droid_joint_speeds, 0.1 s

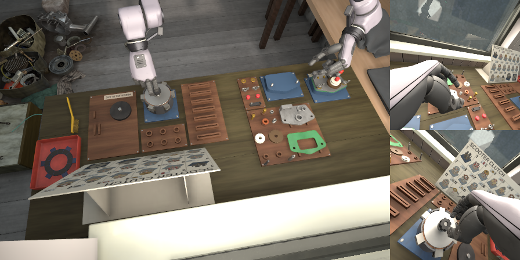R joints -28 22 115 16 -47 5, 333 -349 137, 1 0 -100, 100 10 1, 24, tips 15 27 123, 22 64 124, 5 69 125, -12 43 56, -28 40 51. L joints -21 26 111 71 -45 6, 376 218 185, 0 -78 -62, -100 0 0, 16, tips 15 -25 124, 22 -68 126, 5 -43 74, -11 -40 66, -27 -38 59. Torso joints 684. Base. Camera 836 -267 814, -41 6 -91, 14 99 0

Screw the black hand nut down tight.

[-0.19, 0.86, 0.04, 0.20, 0.19, 0.82, 0.57, -0.001, -0.037, 0.008, 0.001, 0.037, -0.001, 0.000, 0.036, 0.000, 0.000, -0.010, 0.020, 0.000, 0.000, 0.010, 0.01, 0.00, 0.00, 0.00, 0.00, 0.00, 0.84, 0.000, 0.000, 0.000, 0.000, 0.000, 0.000, 0.000, 0.000, 0.000, 0.000, 0.000, 0.000, 0.000, 0.000, 0.000, -0.001, 0.000, 0.000, 0.00]
